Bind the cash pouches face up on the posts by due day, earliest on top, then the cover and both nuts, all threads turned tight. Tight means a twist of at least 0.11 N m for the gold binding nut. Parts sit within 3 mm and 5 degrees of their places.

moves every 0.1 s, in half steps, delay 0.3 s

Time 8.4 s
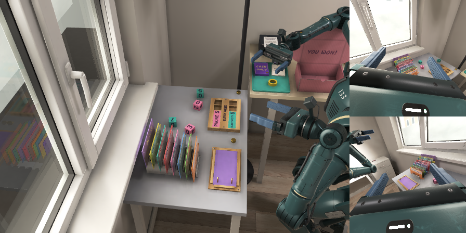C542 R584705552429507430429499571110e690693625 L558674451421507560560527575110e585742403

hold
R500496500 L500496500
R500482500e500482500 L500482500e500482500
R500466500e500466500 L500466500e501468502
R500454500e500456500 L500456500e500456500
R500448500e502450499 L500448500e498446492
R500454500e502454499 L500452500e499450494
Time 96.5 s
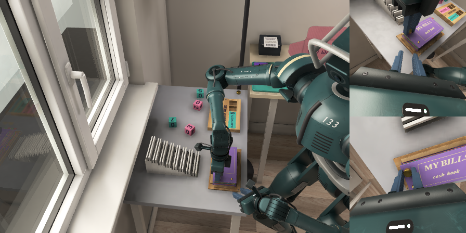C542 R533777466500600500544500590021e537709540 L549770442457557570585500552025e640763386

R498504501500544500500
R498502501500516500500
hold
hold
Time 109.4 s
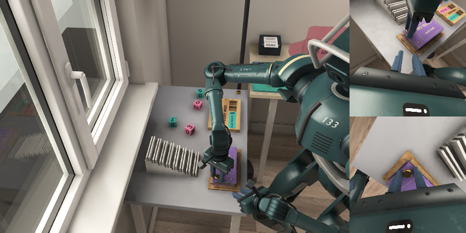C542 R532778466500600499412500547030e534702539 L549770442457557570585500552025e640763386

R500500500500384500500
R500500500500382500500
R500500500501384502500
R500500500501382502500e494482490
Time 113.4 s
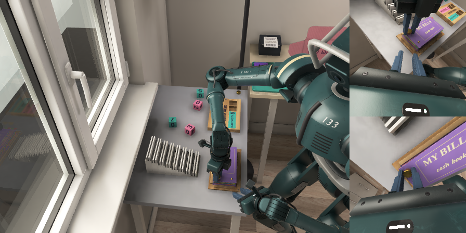C542 R532778466500600500567500574021e537711540 L549770442457557570585500552025e640763386

R499500498500502500500
hold
hold
R500500500498498501510
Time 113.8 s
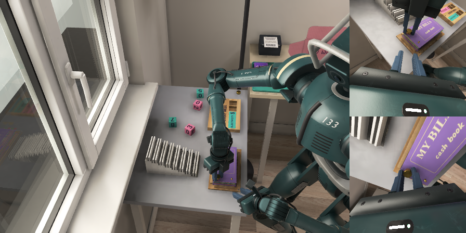C542 R532778466500600501584500554020e538712540 L549770442457557570585500552025e640763386

R500500500498490501500
R500500500500466500500
R500500500502440499500e492482498
R500500500500412500500
R500500500501392502500
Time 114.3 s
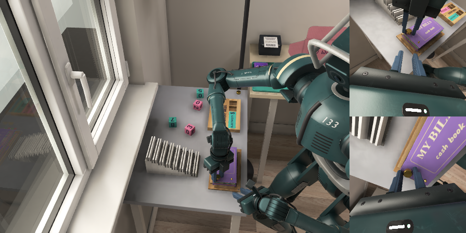C542 R532778466499600500581500559030e538712540 L549770442457557570585500552025e640763386

R500500500501384502500
R500500500500384500500
R500500500500384500500e493478495
R500500500501382502500
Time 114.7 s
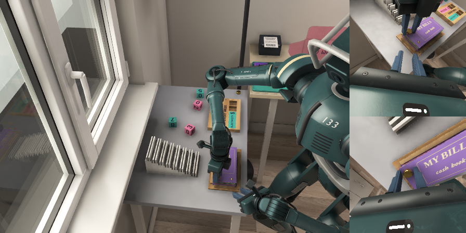C542 R532778466499600500523500597030e536708540 L549770442457557570585500552025e640763386

R500500500501382502500
R502500499500382500500
R500500500500382500500
R500500500501382502500e493482492
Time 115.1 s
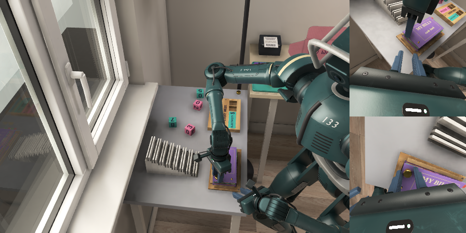C542 R532778466499600499439500579030e535704539 L549770442457557570585500552025e640763386

R500500500501382502500
R500500500502382499500
R500500500502384499500
R500500500500382500500e494480494
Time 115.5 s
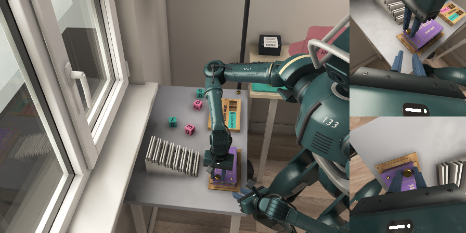C542 R532778466500600499400500502030e534700538 L549770442457557570585500552025e640763386

R500498500501382502500
R500498500501384502500
R500500500500384500500
R500500500500382500500
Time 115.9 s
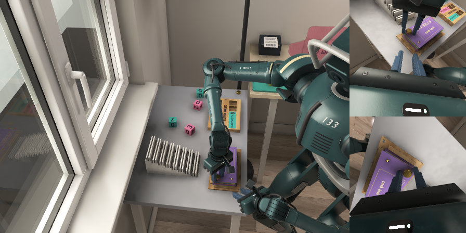C542 R532778466501600500437500423030e532696537 L549770442457557570585500552025e640763386

R500500500500382500500e495480491
R502500499502382499500
R500500500501382502500
R500500500501386502480
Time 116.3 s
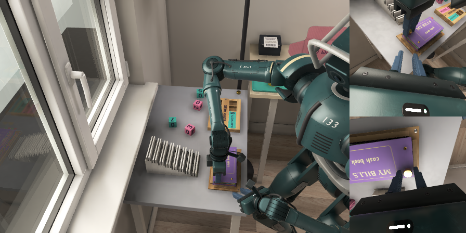C542 R532778466500600500520500402030e532693535 L549770442457557570585500552025e640763386

R498498501500402500500
R500500500500430500500
R500500500500488500500
R500500500500546500500
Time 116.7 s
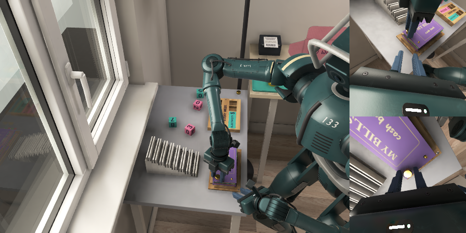C542 R532778466500600501588500452023e531690534 L549770442457557570585500552025e640763386

R500500500500586500500e501506502
R500500500500608500500
R500500500499616498500
R500500500499616498500
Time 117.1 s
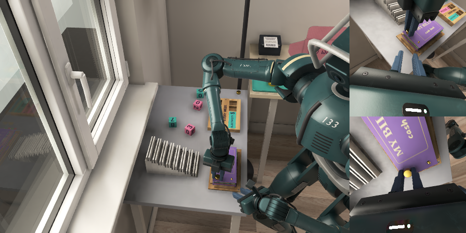C542 R532778466500600500585500447020e531691534 L549770442457557570585500552025e640763386

R500500500499618498500e504514507
R500500500498618501500
R500500500498618501500
R500500500497618499500e504510507
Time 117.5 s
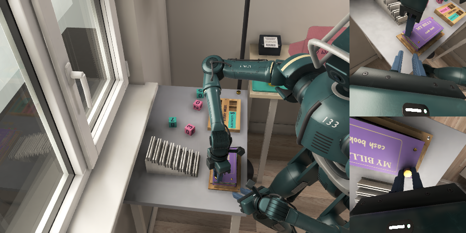C542 R532778466501600501514500401020e532694536 L549770442457557570585500552025e640763386

R500502500497618499500
R500500500499618498500
R500500500500616500500
R500500500500616500500
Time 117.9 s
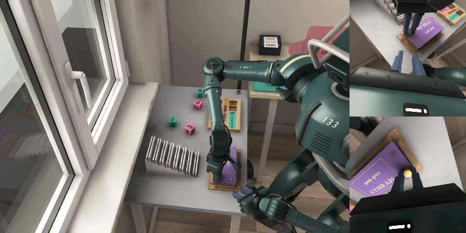C542 R532778466501600500431500427020e533697537 L549770442457557570585500552025e640763386

R500500500499618498500e505514504
R500500500497618499500
R500500500498618501500
R500500500500618500500
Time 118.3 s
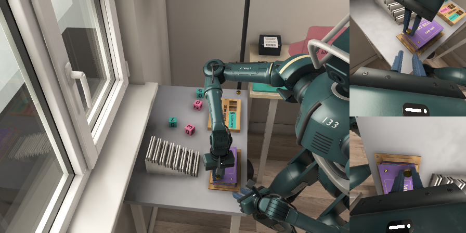C542 R532778466500600500400500508020e534701538 L549770442457557570585500552025e640763386

R498500501499616498500e504514500
R498500501499616498500
R498502501499618498500
R500502500498618501500
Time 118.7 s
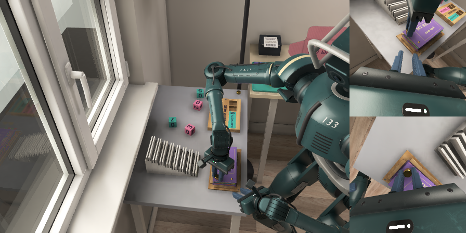C542 R532778466499600500444500583020e535705539 L549770442457557570585500552025e640763386

R498502501498618501500e505514502
R498500501499616498500
R498500501499600498500
R498502501500574500500
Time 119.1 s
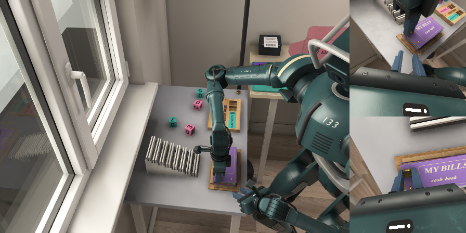C542 R532778466499600500529500596020e537709540 L549770442457557570585500552025e640763386

R498500501501542502500
hold
R500500500500504500500
hold
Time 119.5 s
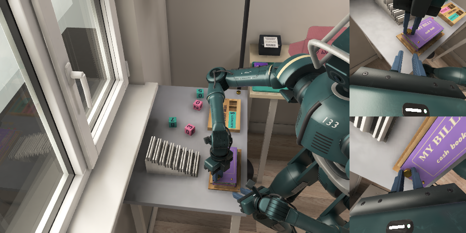C542 R532778466500600501581500558020e538712540 L549770442457557570585500552025e640763386

R499500498498500501511
hold
hold
hold
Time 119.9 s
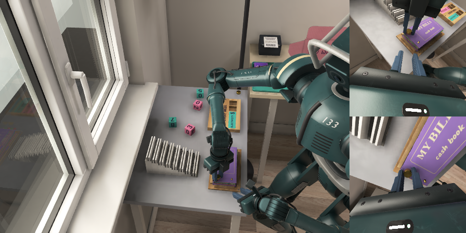C542 R532778467500600501583500555020e538712540 L549770442457557570585500552025e640763386

R501498502
R501490506
R503478514
R512466537
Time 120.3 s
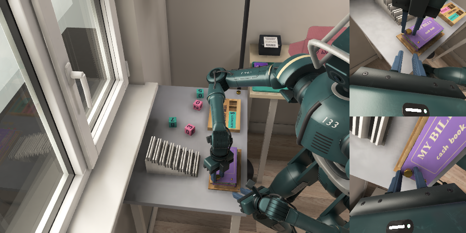C542 R532778466499600500583501556031e538712540 L549770442457557570585500552025e640763386

R520460564502500499513
R525468594502494499500
R532478613502484499500
R536488620503468498500
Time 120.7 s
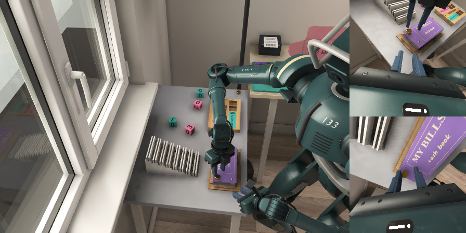C542 R535771475499600500583500556036e541707549 L549770442457557570585500552025e640763386

R535496623505454497500
R536500624507446496500
R536500624506442494500
R536502624506442494500
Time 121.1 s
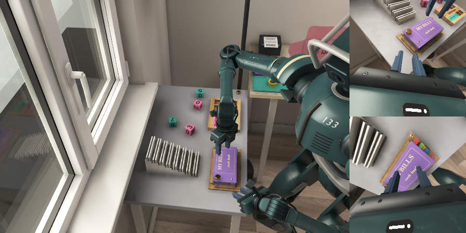C542 R542768501500600502568498573044e559699571 L549770442457557570585500552025e640763386

R535506623506444494500
R533506624508446493500e611446529
R533506624508446493500e608452517
R534508625505446493500
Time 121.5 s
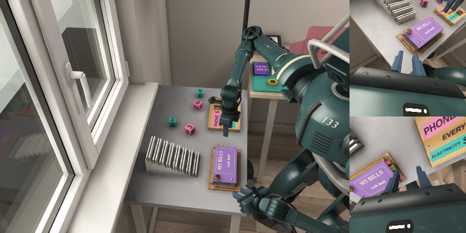C542 R550768528502600506531493595044e584686585 L549770442457557570585500552025e640763386

R535508623504444491500
R535508623504442491500
R536510624504442491500
R535512623505438488500e540466489
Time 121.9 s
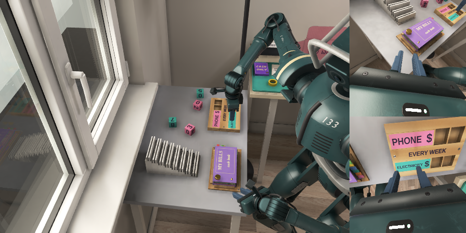C542 R557770556504599511491489599044e606675587 L549770442457557570585500552025e640763386

R534512621505434488500e526476490
R533514619504430486500e514480492
R532514613505426484500e502486496
R526514595504426482500e493494499
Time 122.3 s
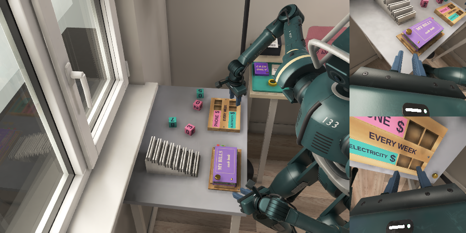C542 R565772583506599516446490584044e616667584 L549770442457557570585500552025e640763386

R522512575503434485500e491498500
R514510549502452487500
R507506528501472493500
R502504512501488497500
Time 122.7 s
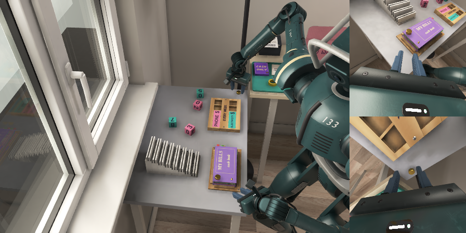C542 R571775604508597522411497545044e615665584 L549770442457557570585500552025e640763386

hold
hold
hold
hold
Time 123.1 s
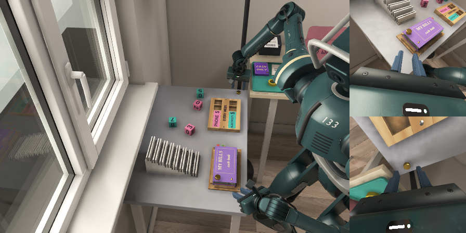C542 R572776608508597523406500533044e614665584 L549770442457557570585500552025e640763386

R499500498
hold
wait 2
R503510501
R505522504
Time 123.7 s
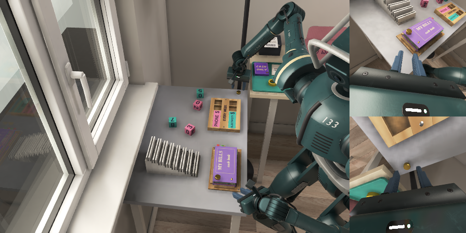C542 R572776608508597523406500533044e614665584 L549770442457557570585500552025e640763386

R507534508
R506540510
R504530507
R502516503
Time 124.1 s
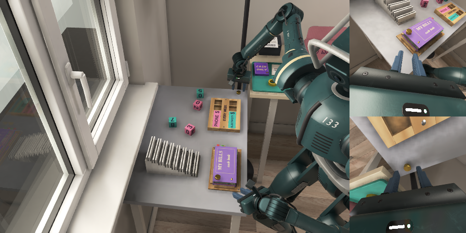C542 R573781609508597523406500533044e611667585 L549770442457557570585500552025e640763386

R501506502
hold
hold
R500500500500500500466
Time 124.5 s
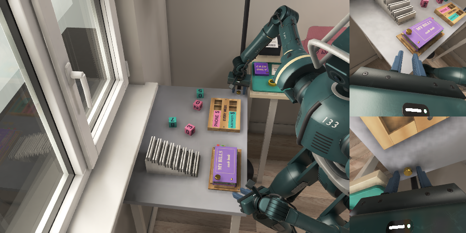C542 R573785610508597523406500533044e609669585 L549770442457557570585500552025e640763386

hold
hold
hold
hold
hold
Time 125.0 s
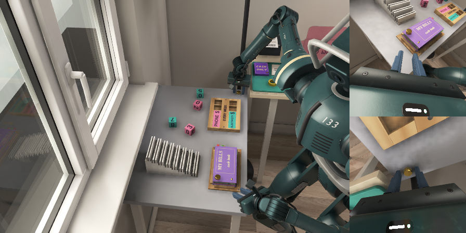C542 R573785610508597523406500533027e609669585 L549770442457557570585500552025e640763386

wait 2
R494490497
R486476492
R469458478e519490496
R452446463
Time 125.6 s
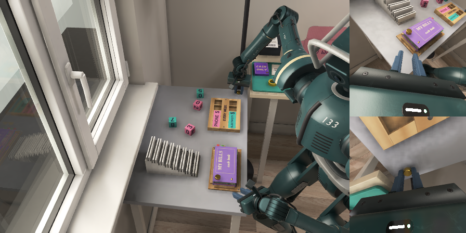C542 R573785610508597523406500533021e609669585 L549770442457557570585500552025e640763386

R443444440
R443448420499496498500
R450458404496484498500
R457468391493470495500e486510503
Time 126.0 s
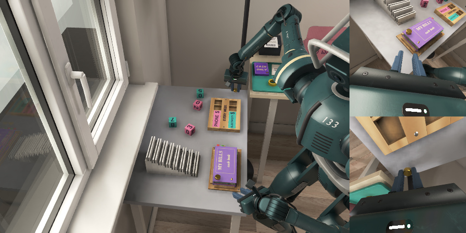C542 R565775603508597523406500533021e611667585 L549770442457557570585500552025e640763386

R465478384489450493500e480516505
R471484381485432490500e473518506
R477488378482422489500
R478490377483420491500
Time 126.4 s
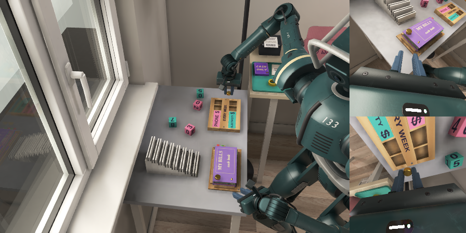C542 R554767581507598521401504517021e608668585 L549770442457557570585500552025e640763386

R483494376484422493500
R486498374485422494500
R489500375486424496500
R490502377487424498500
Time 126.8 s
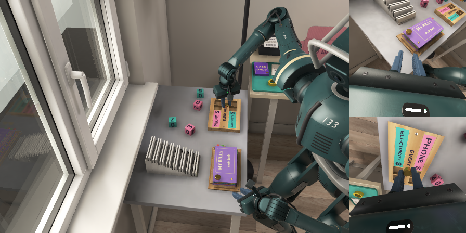C542 R550764554505599512410509458021e598674586 L549770442457557570585500552025e640763386

R490504377487424501500
R492504376488422502500
R495506377489420504500
R495508377487418505500e410568447
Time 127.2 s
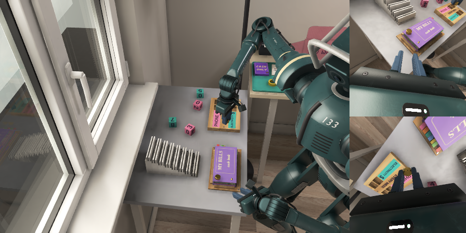C542 R547764526502600504449505414021e581687584 L549770442457557570585500552025e640763386

R496510378488414507500e413560439
R498512382488412511500
R500514390489410513500
R500514399488408516500
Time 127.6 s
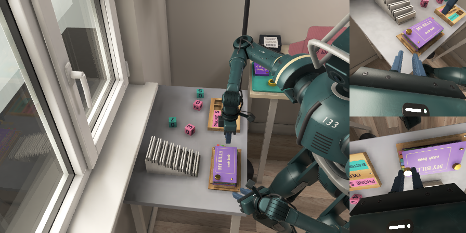C542 R546766499499600495510495401021e561702572 L549770442457557570585500552025e640763386

R500516415489412518500
R500516431492418518500
R498514448494432517500
R500514463493448513500
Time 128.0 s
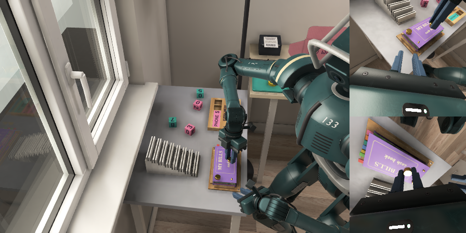C542 R546769475496599485572492431021e549712557 L549770442457557570585500552025e640763386

R502512478496468509500
R501508490498486504500
R501504497500496500500
hold
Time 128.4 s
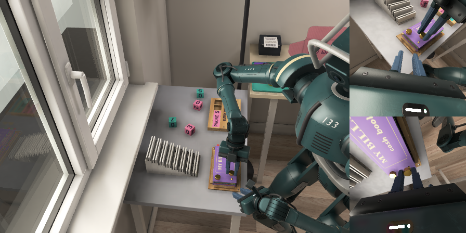C542 R546772465494597477596499472021e545714552 L549770442457557570585500552025e640763386

hold
R500502500
R500504500
R502508499
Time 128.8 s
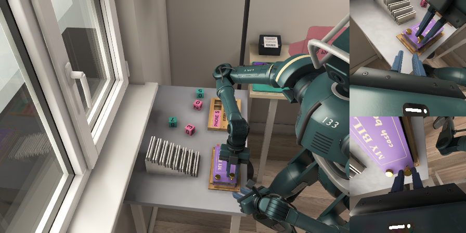C542 R546773464494597477597500476021e545715552 L549770442457557570585500552025e640763386

R502512499
R502512499
R499510498
R499506498
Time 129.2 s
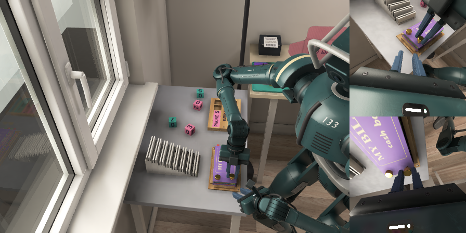C542 R546775464494597477597500476021e546715551 L549770442457557570585500552025e640763386

R500504500
hold
hold
R500500500501500502510
